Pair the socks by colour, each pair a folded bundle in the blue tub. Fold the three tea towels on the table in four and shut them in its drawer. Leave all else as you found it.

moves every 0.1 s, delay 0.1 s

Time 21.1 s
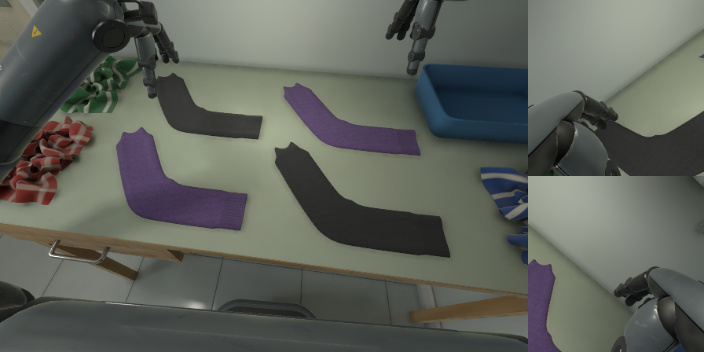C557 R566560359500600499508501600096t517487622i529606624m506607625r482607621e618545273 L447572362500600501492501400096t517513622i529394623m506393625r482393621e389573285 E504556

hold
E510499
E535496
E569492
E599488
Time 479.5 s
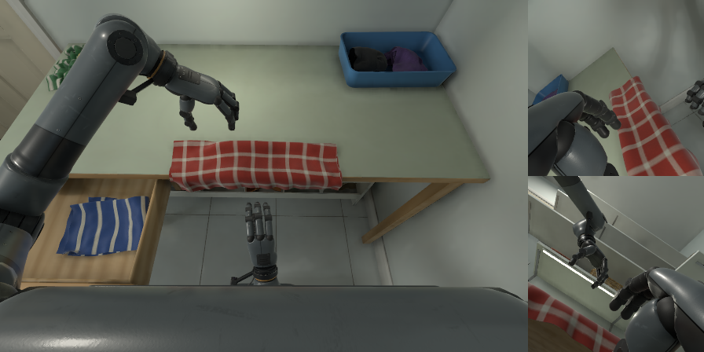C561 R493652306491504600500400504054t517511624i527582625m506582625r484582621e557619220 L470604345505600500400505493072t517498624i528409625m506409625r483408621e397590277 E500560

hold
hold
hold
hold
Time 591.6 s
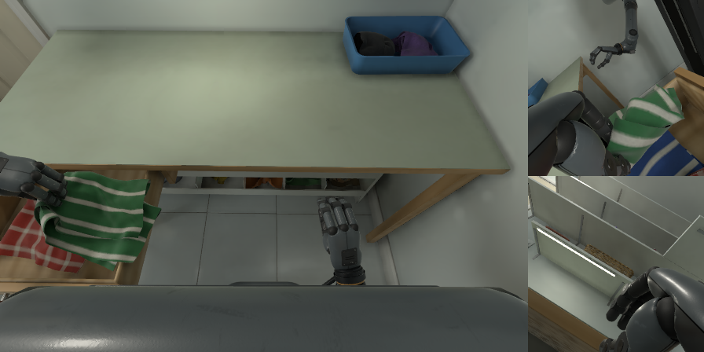C561 R535632302483524596496403524021t517528624i525566625m506566624r486565621e597595199 L383619304514599500401514502000t516466624i524449625m506449626r487452622e377574225 E500560

L475510500e495491508
L475510500e493485508
L475510500500499501500e495490510
L475511500e498498511
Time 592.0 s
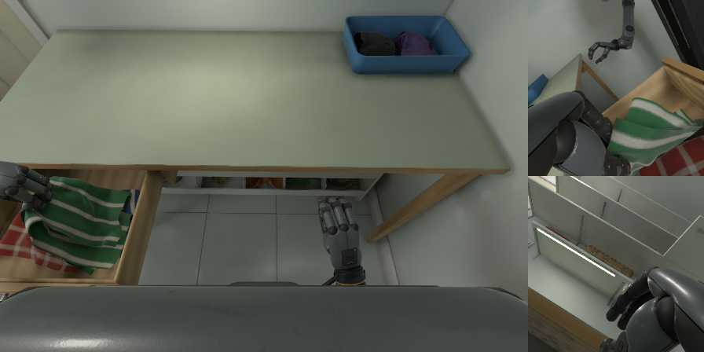C561 R535632302483524596496403524021t517528624i525566625m506566624r486565621e598595199 L371624305514599500401514501000t516466624i524449625m506449626r487452622e375571229 E500560

L475511500500499501500e498501514
L475512500
L477513501500499500500
L479515501
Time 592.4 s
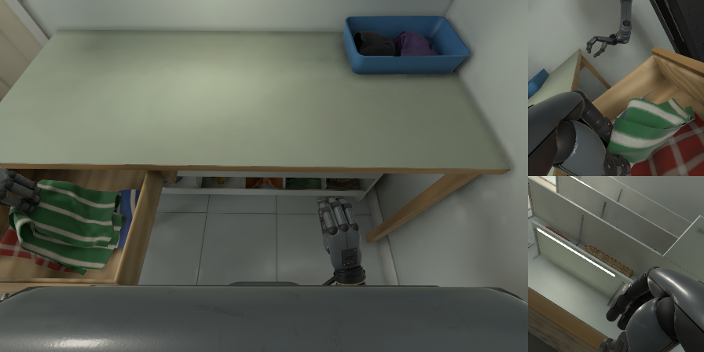C561 R535632302483524596496403524021t517528624i525566625m506566624r486565621e598595199 L361628305515599500401515500000t516466624i524449625m506449626r487452622e375572235 E500560

L481518501
L484520501500500501500
L489516500
L494510500
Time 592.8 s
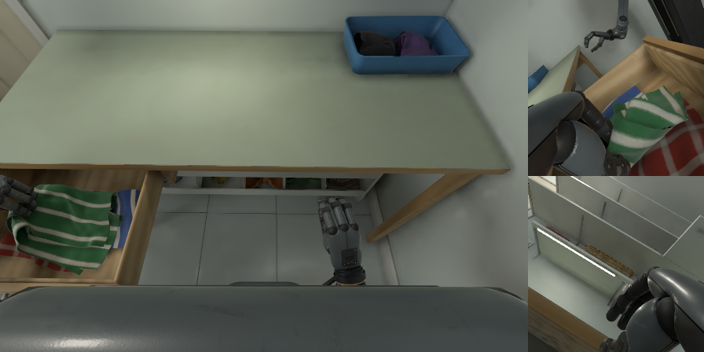C561 R535632302483524596496403524021t517528624i525566625m506566624r486565621e598595199 L354637305515599500401515500000t516466624i524449625m506449626r487452622e376575242 E500560

L498504500
L500501500
hold
hold
hold
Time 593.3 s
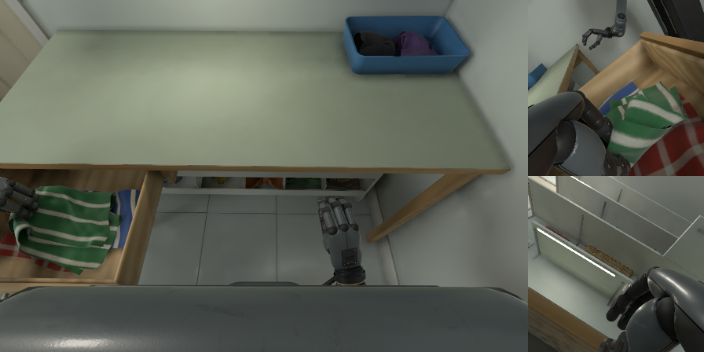C561 R535632302483524596496403524021t517528624i525566625m506566624r486565621e598595199 L354637305514599500401514500000t516466624i524449625m506449626r487452622e376575243 E500560

E509499
E534498
E568496
E599493
E618492
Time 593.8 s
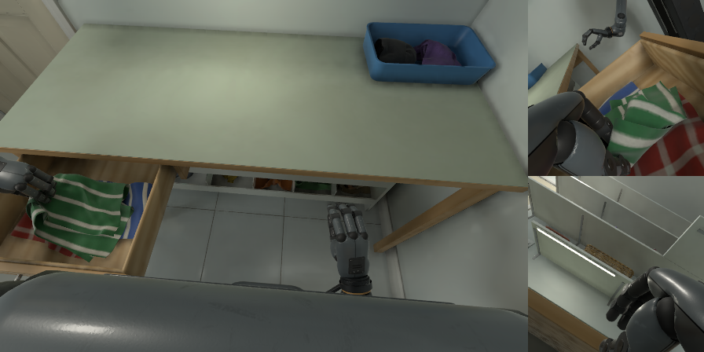C560 R550632292505524597501403524021t517528624i525566625m506566624r486565621e587595177 L374638336514599497404514523000t516466624i524449625m506449626r487452622e382576271 E513559

E619492
E603493
E571495
hold
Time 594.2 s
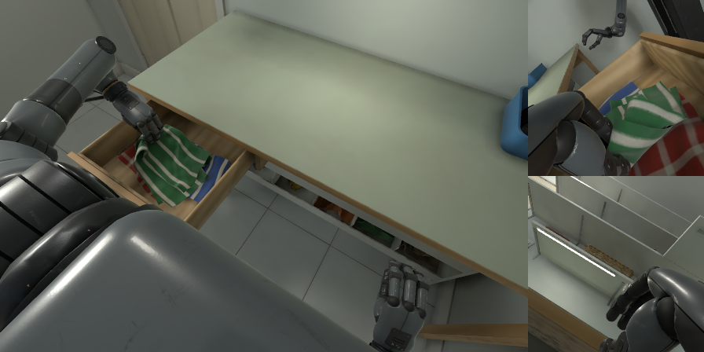C558 R570633265545524586511403521021t517528624i525566625m506566624r486565621e556595145 L429638378511599492422514560000t516466624i524449625m506449626r487452622e408576315 E538558

hold
hold
hold
hold
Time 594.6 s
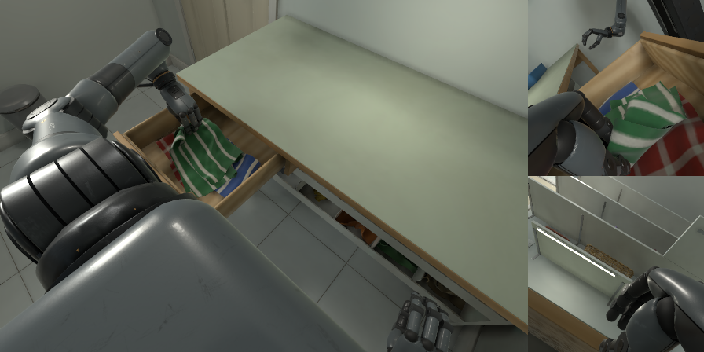C558 R573633258552524582513403520021t517528624i525566625m506566624r486565621e548595140 L442638384510599491427514567000t516466624i524449625m506449626r487452622e416576323 E543557

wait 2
L499501502
L497503504
L496506506
L495509508
